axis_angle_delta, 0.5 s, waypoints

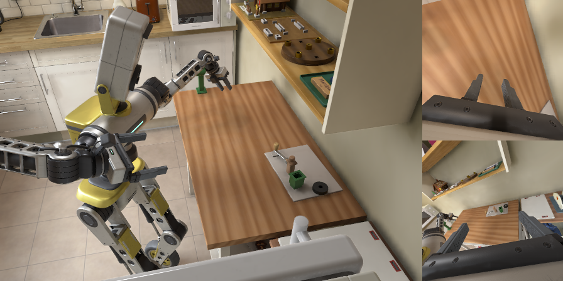R 322 -226 1292, 50 81 -30, 80 -56 -20, 110. L 148 720 937, 40 28 -87, 92 -16 36, 42. Base. Camera 735 -778 1854, -32 72 -62, 92 40 -2

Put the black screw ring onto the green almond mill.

right position: 0.0 -0.1 0.0
left position: 0.1 -0.1 0.0; rotation: 0.86 -0.19 0.46 0.1
base: 0.0 0.0 -16.7
